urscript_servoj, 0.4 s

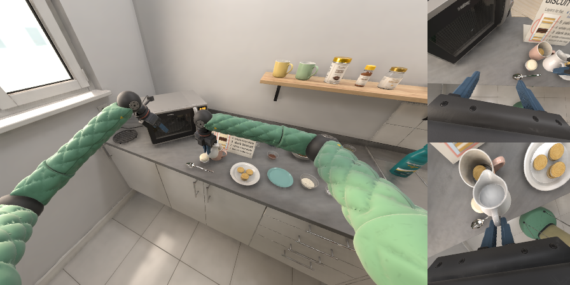R joints 73 25 -79 103 -110 99 114, 744 23 1061, 7 -6 -100, -64 -77 0, 11. L joints 48 48 -35 112 -116 88 10, 810 275 1175, 41 -29 -86, -57 -82 0, 80. Torso joints 821. Base. Head -1 38. Camera 153 2 1592, 78 -2 -62, -2 -100 0
servoj([1.2694, 0.4371, -1.3774, 1.7893, -1.9139, 1.7210, 1.9907]) # right
rq_move(230) # right
servoj([0.8406, 0.8292, -0.6100, 1.9494, -2.0188, 1.5387, 0.1659]) # left
rq_move(69) # left
set_torso([0.821])
set_base([0.000, 0.000, 0.0000])
set_head([-0.0226, 0.6623])

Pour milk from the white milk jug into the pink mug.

servoj([1.2708, 0.4395, -1.3778, 1.7927, -1.9153, 1.7230, 1.9913]) # right
rq_move(254) # right
servoj([0.8414, 0.8274, -0.6113, 1.9510, -2.0203, 1.5397, 0.1685]) # left
set_base([0.000, 0.000, -0.0003])
set_head([-0.0198, 0.6606])
